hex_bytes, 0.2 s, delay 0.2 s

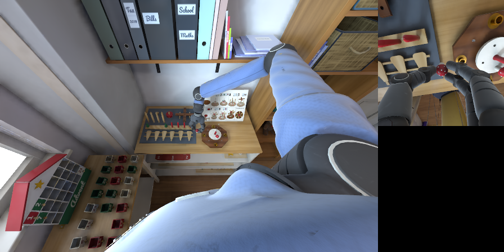R 66 882 616, 0 100 -8, 97 -2 -24, 19, tips 0 -21 176, 15 21 178, -15 19 178. Base. Head -23 53. Camera 979, 0 80 60, 100 0 0

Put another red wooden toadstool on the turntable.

865A097D87B87BD542F8B800800800800800800800800800800800800800800
